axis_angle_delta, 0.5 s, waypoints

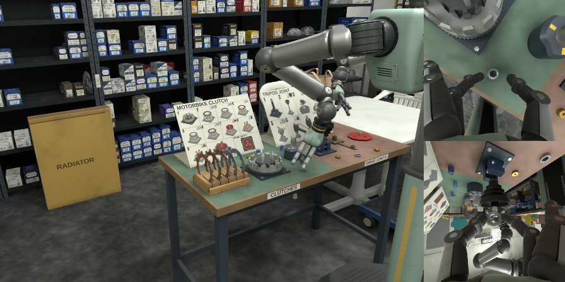R 483 -92 195, -41 70 -58, -86 -51 -1, 25, tips 0 -22 145, 23 91 138, 0 20 147, -23 96 135. L 315 220 63, 30 15 -94, 51 -86 2, 41, tips 0 32 145, 23 -99 133, 0 -27 146, -23 -101 131. Base. Camera -724 1240 678, 82 -45 -35, -49 -87 -3

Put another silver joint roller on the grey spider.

right position: -1.2 2.0 0.4; rotation: 0.87 -0.49 -0.10 0.3; gripper: 1.0; thumb: 0.0 0.5 -0.1; index: 0.0 0.0 0.0; middle: 0.0 -0.6 -0.2; ring: 0.0 0.0 0.0
left position: 0.0 0.0 0.0; rotation: -0.70 0.70 -0.17 0.1; gripper: 4.0; thumb: 0.0 -0.2 -0.1; index: 0.0 -0.4 -0.4; middle: 0.0 -0.1 0.0; ring: 0.0 -0.3 -0.2
base: 0.0 -0.1 0.0
